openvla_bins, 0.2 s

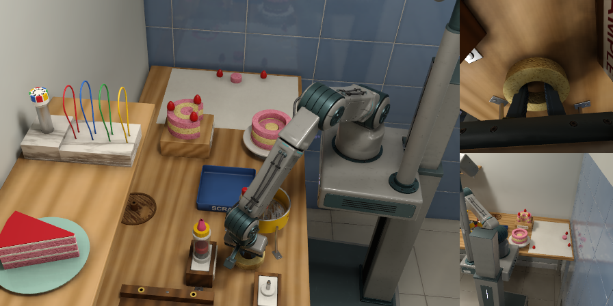R 53 288 1539, 11 50 86, -92 -28 27, 24. Base. Camera 2095, 3 -75 -66

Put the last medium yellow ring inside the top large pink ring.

121 121 107 128 122 123 58 128 128 128
